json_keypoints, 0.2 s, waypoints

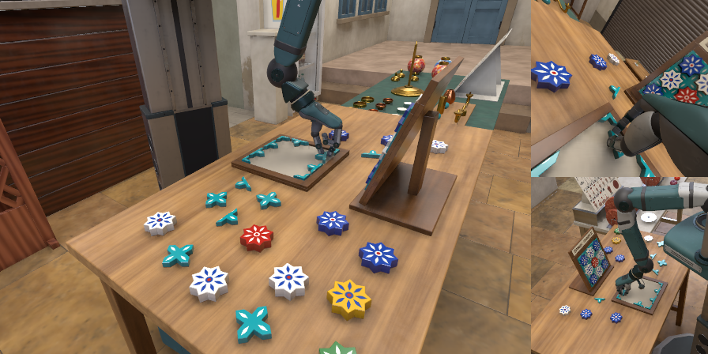R 343 249 24, 3 0 -100, 76 65 2, 0, tips 16 36 124, 16 56 126, 6 44 70. Base. Camera 954 -259 392, -77 41 -49, 48 87 -4
{"arm": {"points": [340.2, 249.5, 143.8, 335.9, 242.9, 23.6, 351.1, 255.9, 24.0], "thumb": [15.6, 35.5, 124.4], "index": [16.5, 56.1, 126.1], "middle": [6.3, 43.8, 69.8]}, "base": [0.0, 0.0, 0.000]}

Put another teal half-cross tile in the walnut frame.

{"arm": {"points": [339.9, 249.4, 143.7, 333.8, 241.2, 23.5, 352.6, 257.2, 24.0], "thumb": [15.5, 31.5, 124.4], "index": [16.5, 60.0, 126.1], "middle": [6.3, 43.8, 69.7]}, "base": [0.1, 0.0, 0.000]}
